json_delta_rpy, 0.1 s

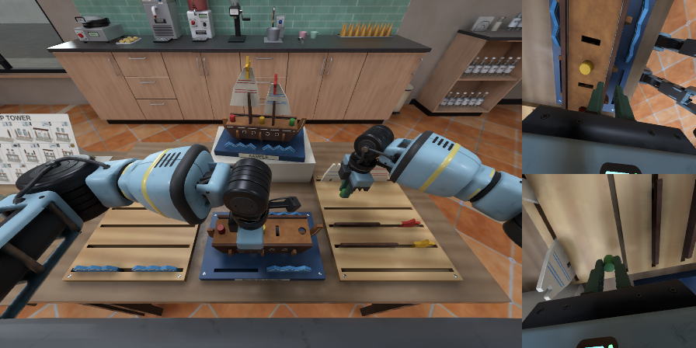R 550 -287 58, 0 1 -100, -100 0 0, 19. L 357 19 114, 0 0 -100, -100 0 0, 20. Base. Head 0 47. Camera 178 -1 545, 68 0 -73, 0 -100 0

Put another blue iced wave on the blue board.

{"right": {"position": {"x": -14.5, "y": 16.8, "z": 14.2}, "grip": 0.00}, "left": {"position": {"x": -3.5, "y": 25.8, "z": 0.3}}}
